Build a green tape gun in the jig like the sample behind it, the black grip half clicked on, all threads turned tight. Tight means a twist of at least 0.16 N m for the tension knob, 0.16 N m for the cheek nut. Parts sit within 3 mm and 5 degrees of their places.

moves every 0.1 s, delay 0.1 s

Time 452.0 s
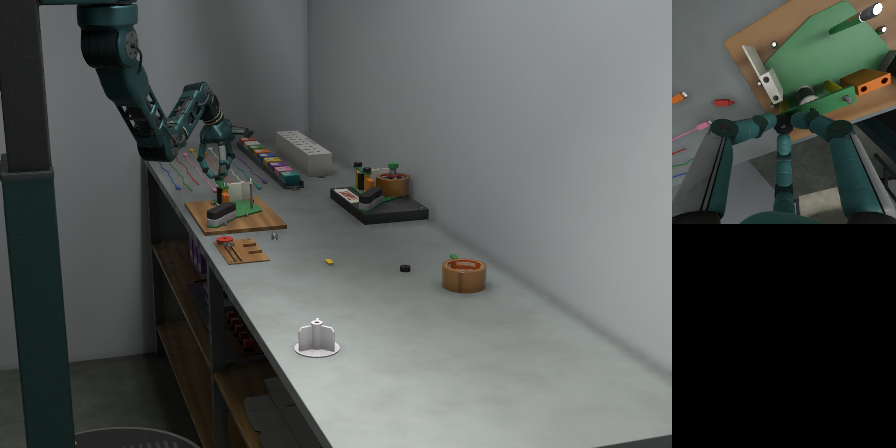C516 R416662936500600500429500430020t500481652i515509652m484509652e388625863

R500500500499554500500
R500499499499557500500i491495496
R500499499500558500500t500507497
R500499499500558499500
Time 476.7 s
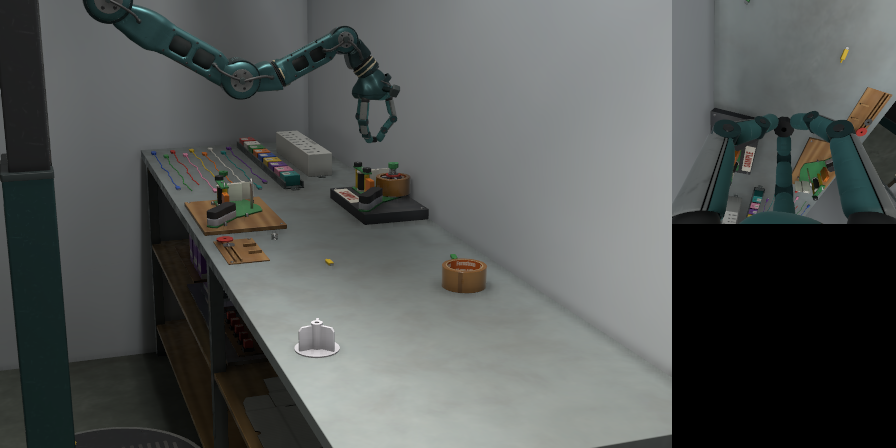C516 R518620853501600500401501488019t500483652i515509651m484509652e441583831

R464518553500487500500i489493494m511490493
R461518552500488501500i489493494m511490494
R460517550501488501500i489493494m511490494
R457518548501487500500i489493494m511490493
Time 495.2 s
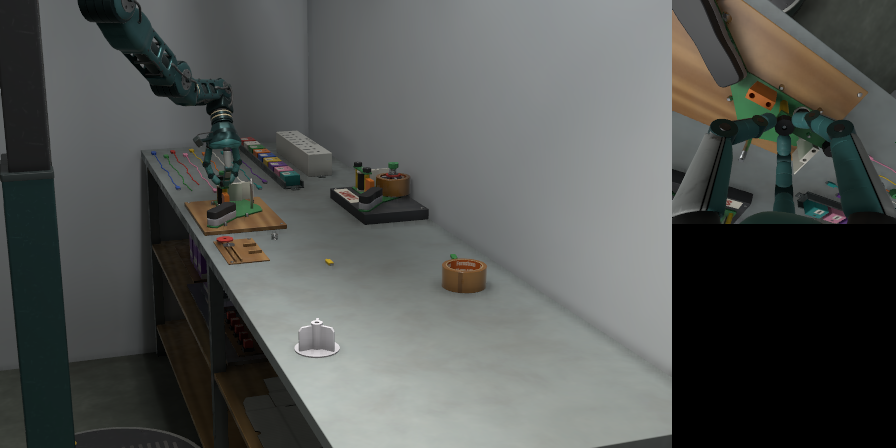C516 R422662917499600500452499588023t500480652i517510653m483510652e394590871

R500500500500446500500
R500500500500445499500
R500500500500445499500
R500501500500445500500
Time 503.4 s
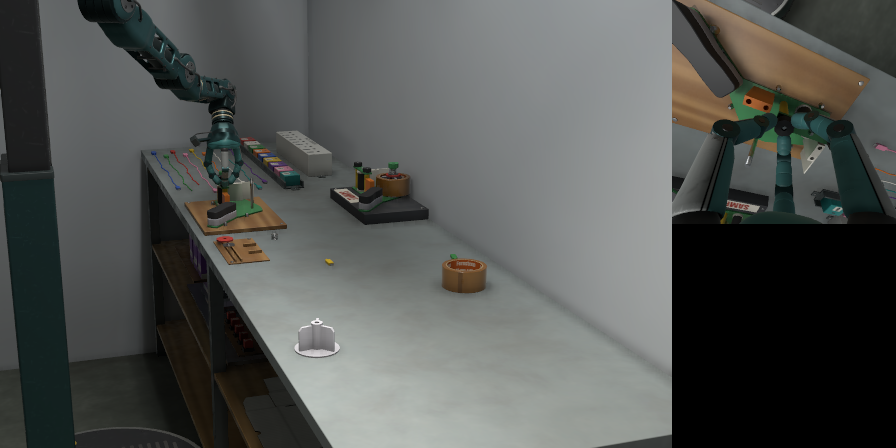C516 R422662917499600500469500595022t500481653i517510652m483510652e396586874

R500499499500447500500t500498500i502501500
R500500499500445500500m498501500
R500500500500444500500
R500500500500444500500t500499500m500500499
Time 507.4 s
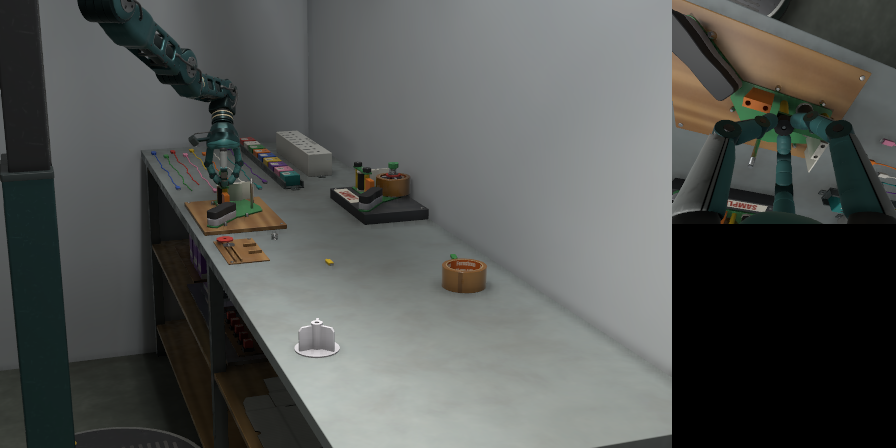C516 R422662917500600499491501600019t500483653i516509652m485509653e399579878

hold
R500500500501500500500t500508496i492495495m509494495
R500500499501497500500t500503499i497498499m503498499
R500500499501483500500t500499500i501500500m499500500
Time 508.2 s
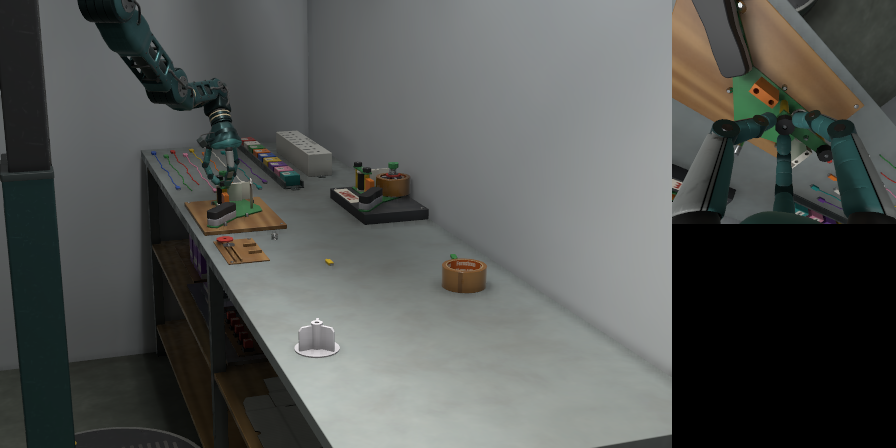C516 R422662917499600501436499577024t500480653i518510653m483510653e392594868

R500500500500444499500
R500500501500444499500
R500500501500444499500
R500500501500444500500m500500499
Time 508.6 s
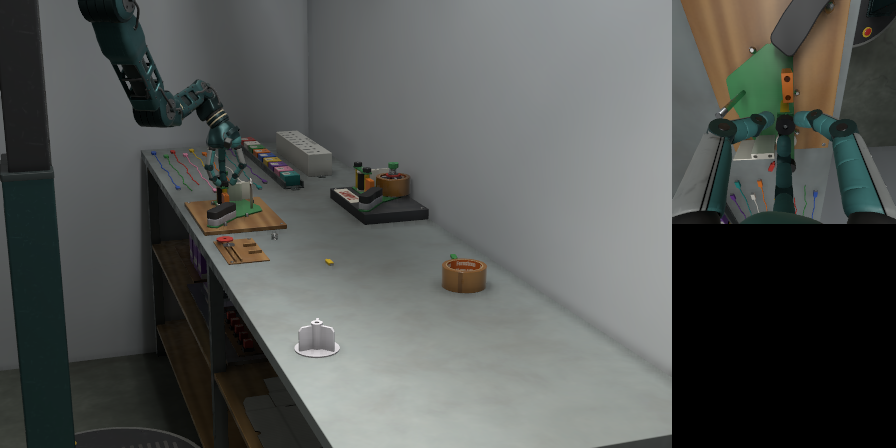C516 R422662917500600500400500507029t500478653i519511653m480511653e387605855

R501500500500445500500t500500499
R500500499501448500500
R500501499501455499500
R500501499501472499500
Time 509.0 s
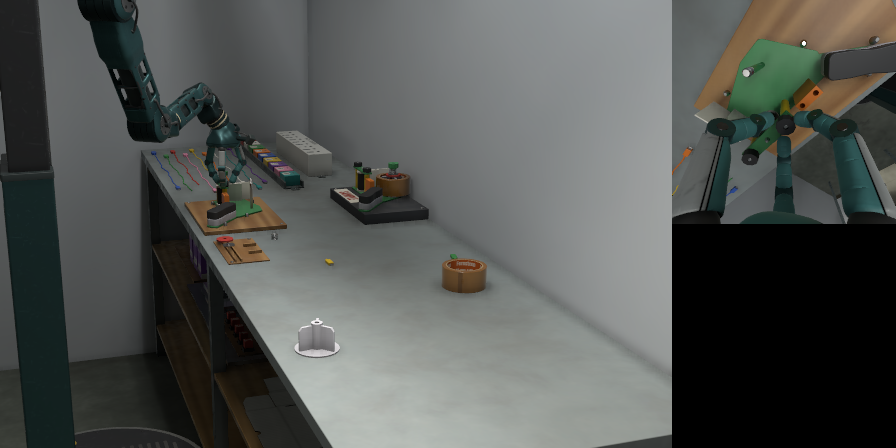C516 R422662917500600500422500438029t500478652i520511653m481511652e387611844

hold
R500500500
hold
Rt500502500i497498499m502499500
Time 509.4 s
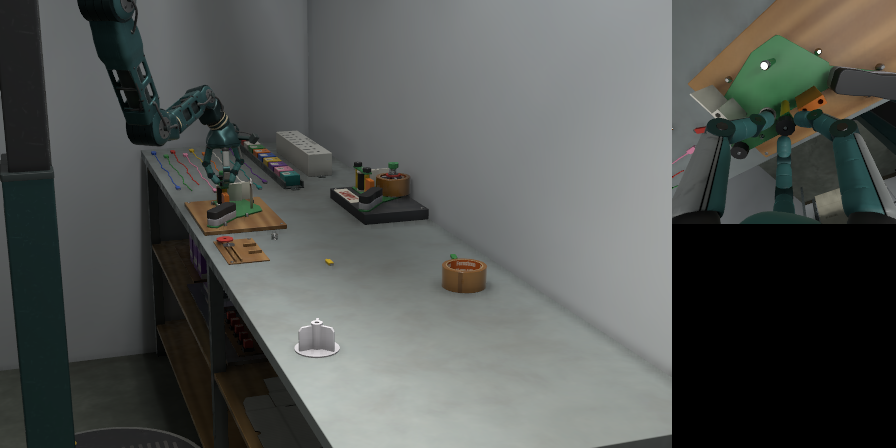C516 R422662917500600501428501431029t500478652i520511653m481511652e387612843

R499500499t500504500i495497499m504498500
R499501498499500500500t500504500i495497500
R499501499t500504500i499500500m504498500
R500500500500502500500t500504500i501501500m499500500
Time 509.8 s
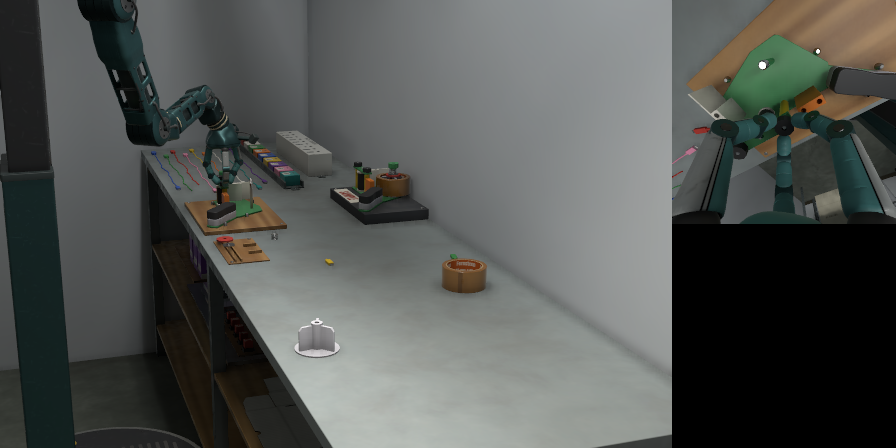C516 R422662917500600500428500431022t500481652i516510653m483510653e387611843

R500500500500516501500t500502499i495497498m504498498
R500500500500532501500t500505497i490494495m509495495
R500500500499545500500t500508496i488493494m512493494
R500499500499553500500t500505498i492496497m507496497
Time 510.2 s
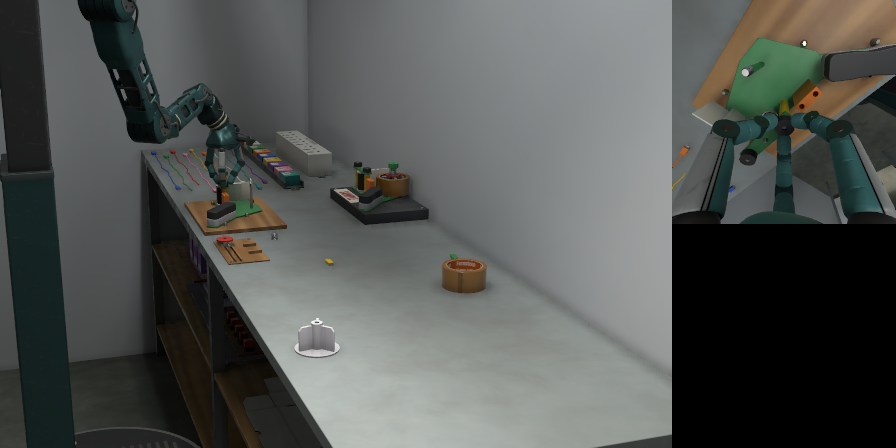C516 R422662917499600500407499464019t500483652i516509652m484509652e386609848

R500499499500556500500t500505498i492495497m507496497
R500499499500556499500t500506497i491495495m508495496
R500499499499556500500t500507497i489494495m510494496
R500499499499556500500i489494494m510494495
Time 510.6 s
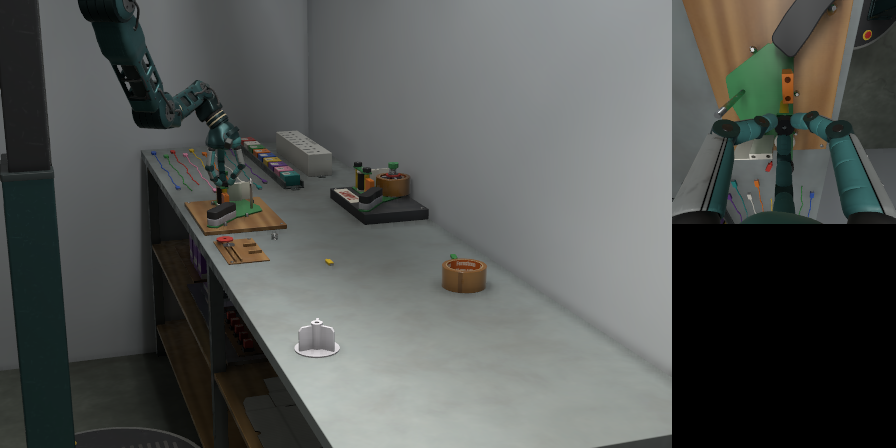C516 R422662917500600500410499543019t500483652i516509652m484509652e389601861

R500499499500556500500
R499499500500555500500
R500500501500551500500
R500500502499545500500
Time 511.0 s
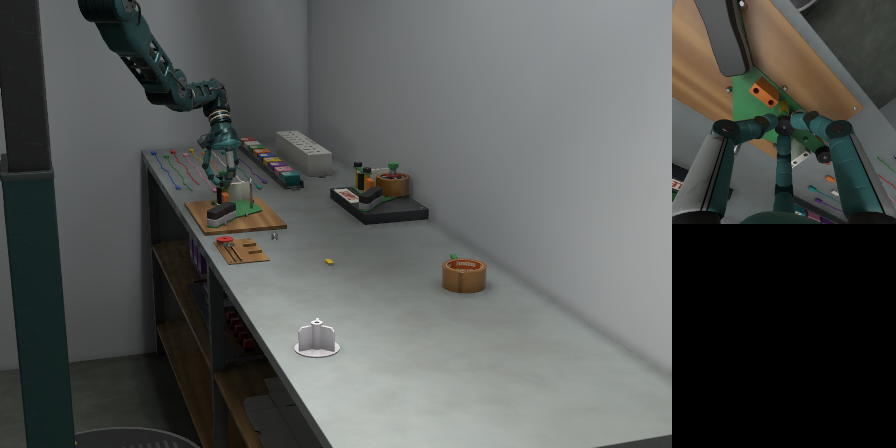C516 R422662917500600500467500594019t500483652i516509652m484509652e396587873

R500500501499528500500
R500500500500511500500t500506497i491494495m508495496
Rt500505498i493495497m506496498
hold
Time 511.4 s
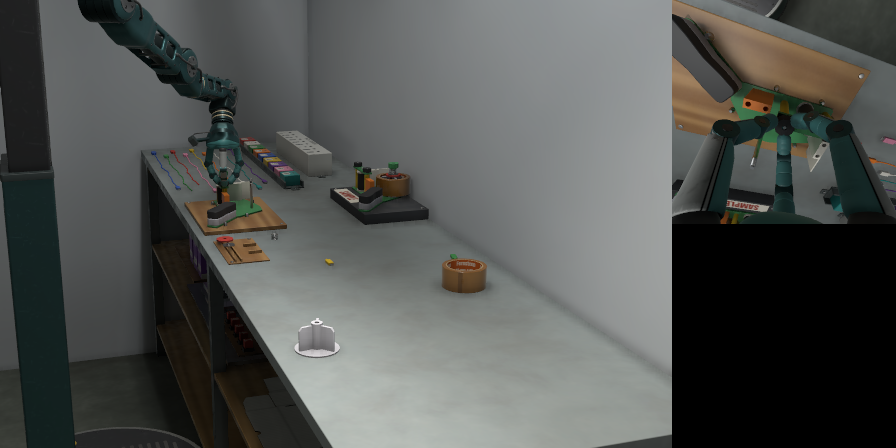C516 R422662917500600500491500600019t500483652i516509652m484509652e399580877

Rt500504499i494496498m505497498
Rt500501500i498499499m502499499
Rt500499500i500500499m500500499
Rt500499499i501500499m499500499
Rt500498500i501501500m499501500
Rt500498500i501501500m498501500
R500499500500498501500
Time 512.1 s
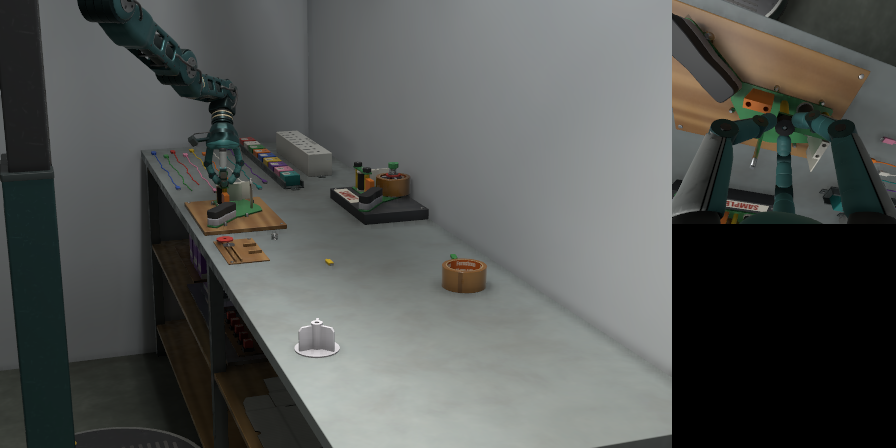C516 R422662917500600500491500600024t500480652i518510652m483510652e399580877

R500499499500484500500
R501499499500469500500t500499500i501501500
R499500498500457500500
R500499499500450500500
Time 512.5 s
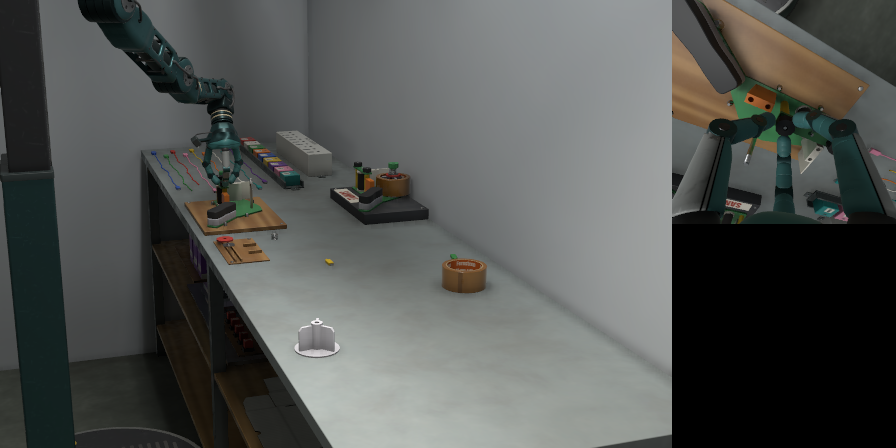C516 R422662917499600500462500592026t500479652i519511652m481511652e394589872

R500500498500447500500
R500500499500446500500t500499500
R500500500500446499500
R500500500501446499500
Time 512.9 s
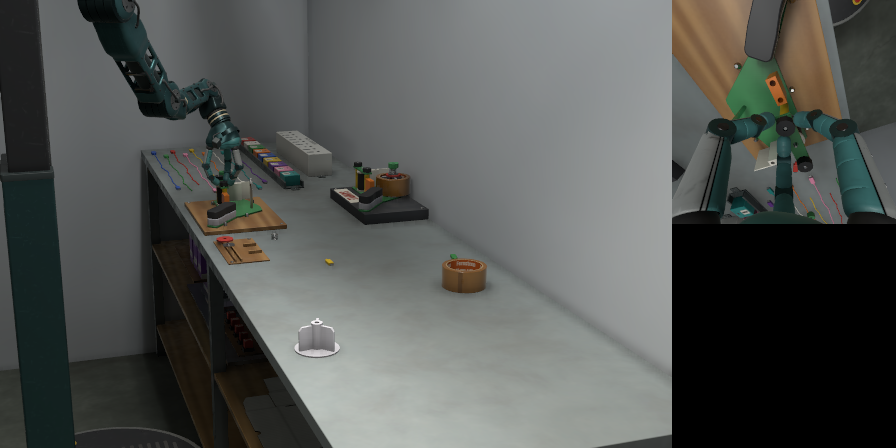C516 R422662917499600500409499540028t500478652i519511652m481511652e388602859

R500500500501446500500
R500500499500447500500
R499500499500451500500
R499501499501457500500
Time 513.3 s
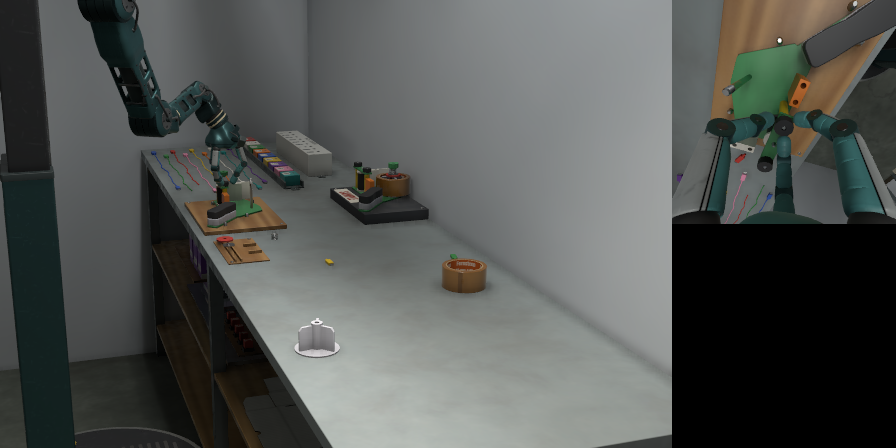C516 R422662917500600499406499465028t500478652i519511652m481511652e386610847

R500500499501474500500
R500500500500490500500
hold
R500501500500500500500
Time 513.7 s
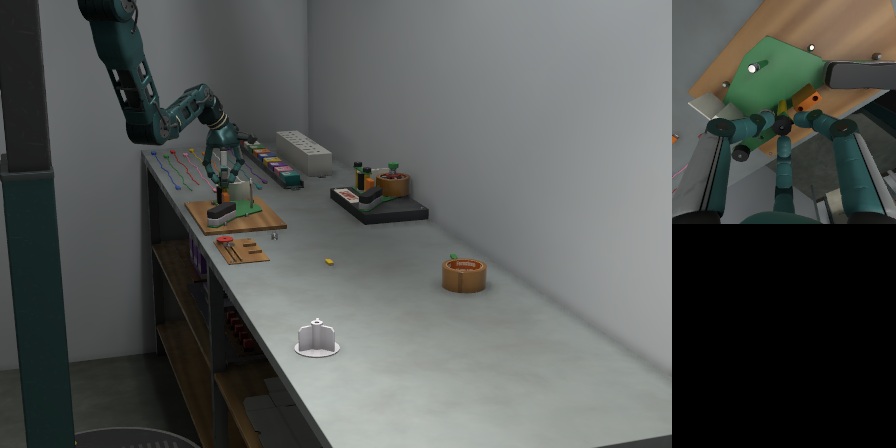C516 R422662917500600500422500438028t500478652i519511652m481511652e386611844

hold
Rt500502500i498499500m502499500
R500500500t500504500i496498500m504498500
R500501501t500504500i496498500
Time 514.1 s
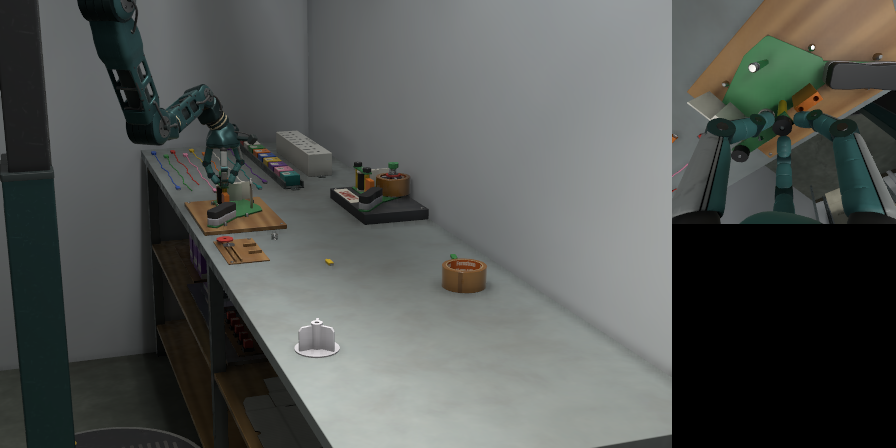C516 R422662917500600500422500438026t500479652i518511652m482511652e386611844

R500500502t500499500i496497500m501499500
R500500501500503500500i496497500m499500500
R500500501500516500500t500501499i499499499m502499499
R500500501500532500500t500506498i495497497m506496497
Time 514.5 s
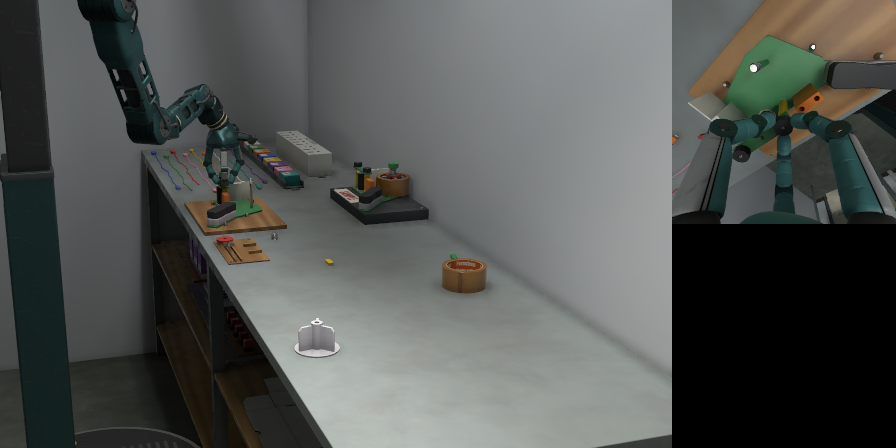C516 R422662917500600500419500441023t500479652i515509653m482510653e386611845

R500499501500545500500t500509497i491495495m510494495
R501499501500553500500t500509497i489494494m512493494
R501499500500556500500
R500499500499556499500
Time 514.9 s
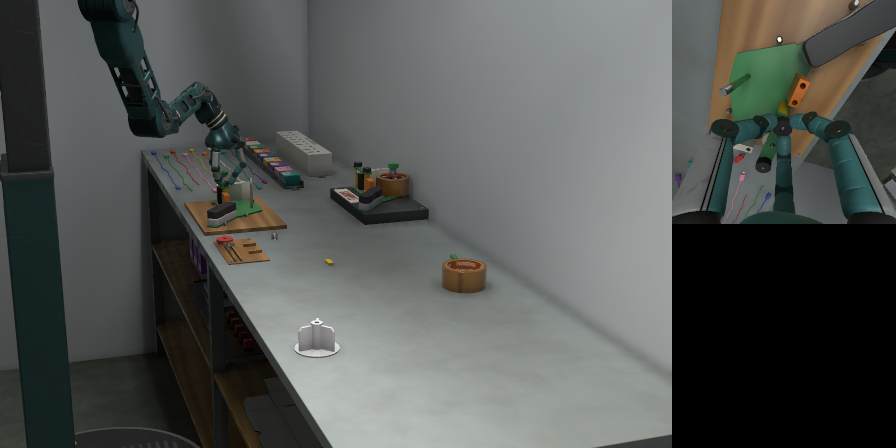C516 R422662917499600500400499502019t500482652i514508652m484509652e387605855

R500499499499556500500
R500499499499556500500
R501499499499556500500
R500499499500554500500
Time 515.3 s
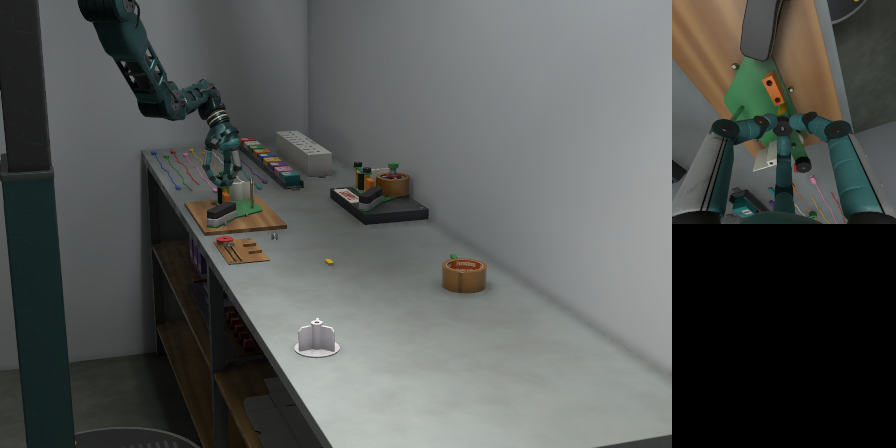C516 R422662917500600500433500574019t500482652i514508652m484510652e392593869

R500499500500546500500
R501499500500537500500
R502500500500530500500
R502500500500518500500t500505498i493497497m508496497
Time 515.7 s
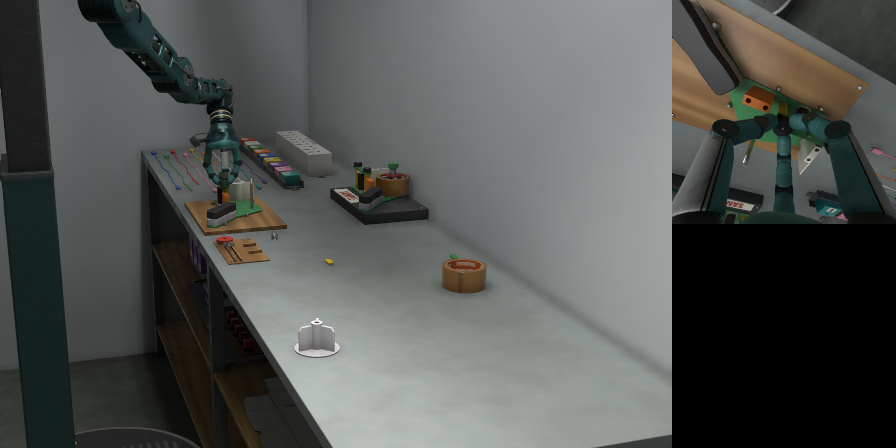C516 R422662917500600500489500599019t500482652i514508652m484509652e399580877

Ri492496496m510495496
R501500500t500507497i491495495m511495495
Ri489495494m512494494
Rt500505497i492496496m508496496
Rt500501499i498499499m502499499
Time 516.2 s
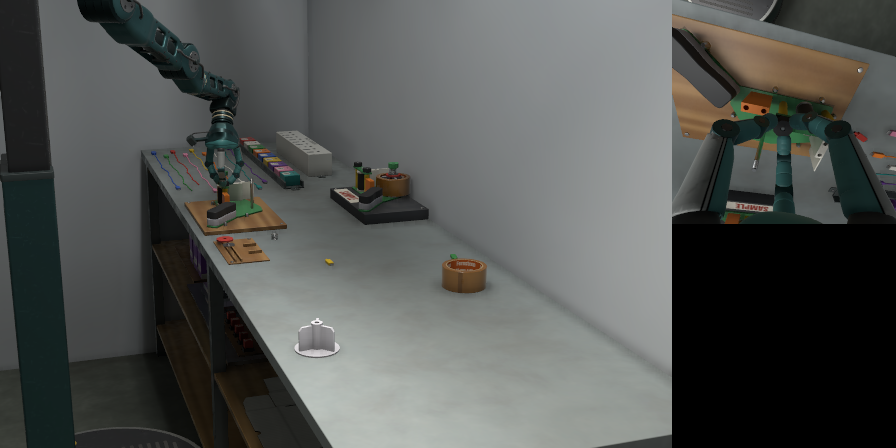C516 R422662917500600500499500600019t500482652i514508652m484509652e400576879

R501500499500496500500t500499500i501500500m499500500
R501499499500482500500t500499500i501501500m499501500
R500499498500465500500t500498500i501501500m498501500
R499499498500453500500t500498500i501501500m498501500
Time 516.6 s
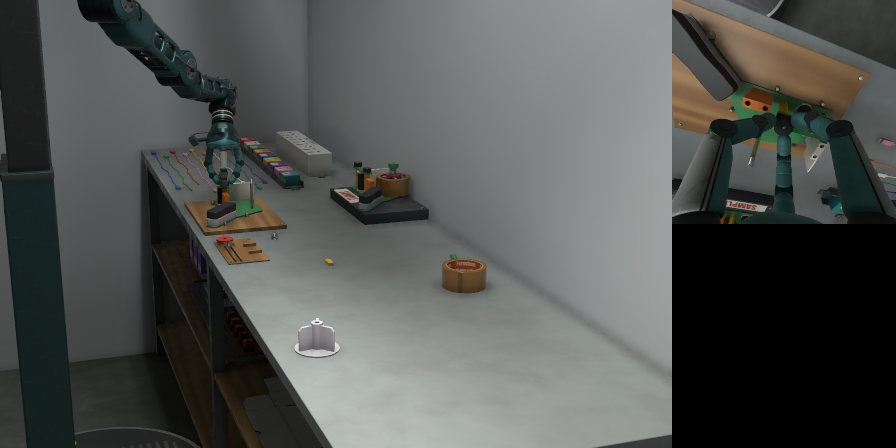C516 R422662917500600500474500597023t500480652i517510653m482510652e397585874

R500500499500446500500
R500500500500443500500
R500500501500443500500
R500500501501443500500i501501500
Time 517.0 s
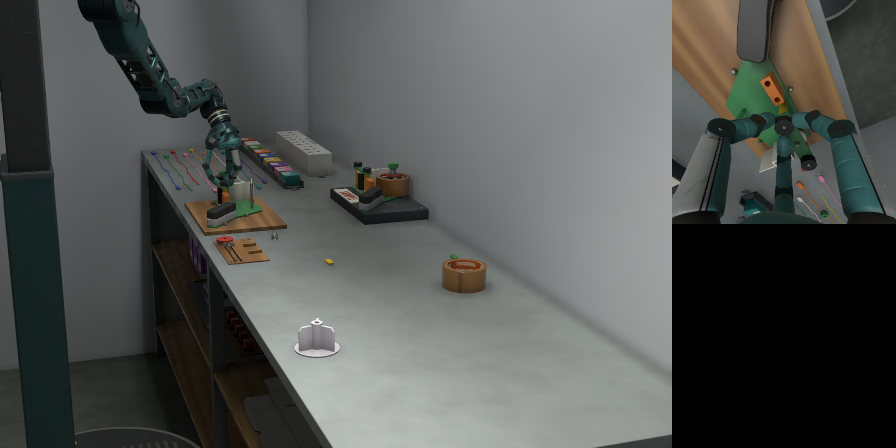C516 R422662917499600500413499549026t500479652i517510653m481511652e389599863

R500500501501443500500
R500500500500443499500
R500499500500444499500t500499500i501501500
R500500500501448500500
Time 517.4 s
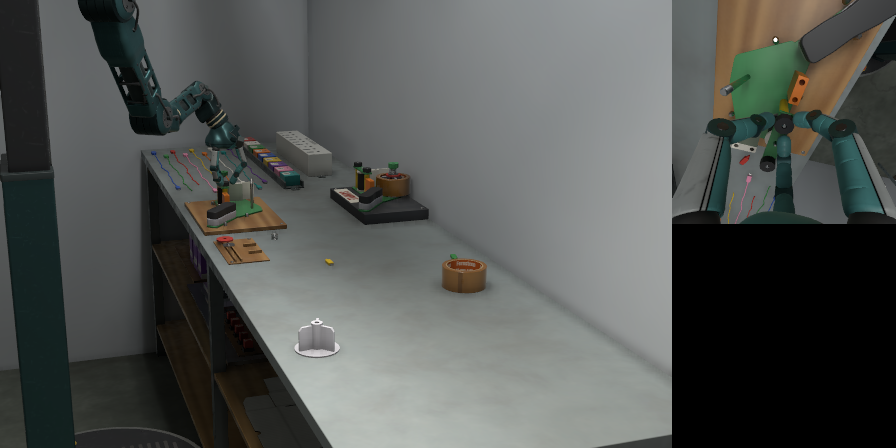C516 R422662917500600499405499470027t500478652i519511653m481511652e386608849

R500501500501455500500
R500501499501473499500
hold
R500500500
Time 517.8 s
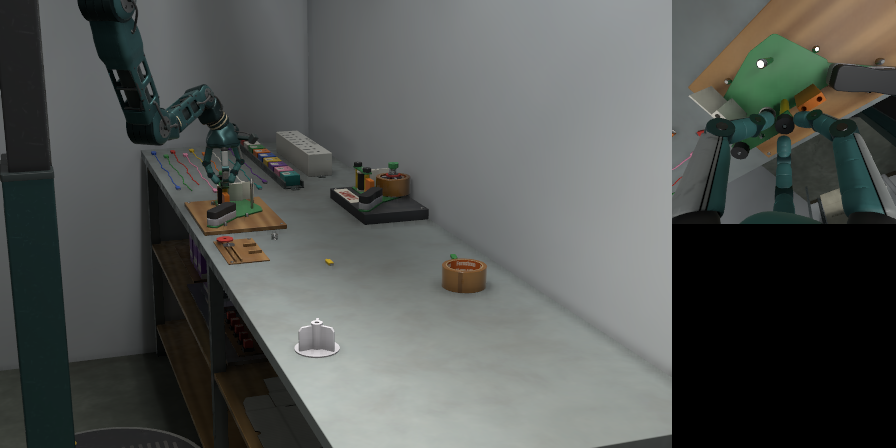C516 R422662917500600500426500433028t500478652i519511653m481511652e386611844

hold
R500500500t500502501i497498500m503498500
Rt500504501i495497500m504498500
R501501498499500501500t500505500m504498500
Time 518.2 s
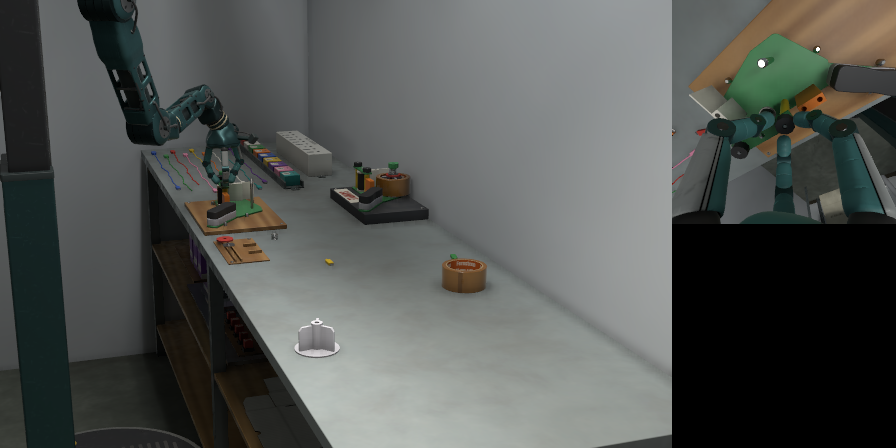C516 R422662917500600500425500434024t500479653i518510653m483510653e386611844

Rt500506500i500500499m504497500
R501500500500504500500t500502499i498499499m501499499
R501500500500518500500t500504498i493496497m506497497
R501500500499534500500t500506496i489494495m509495495
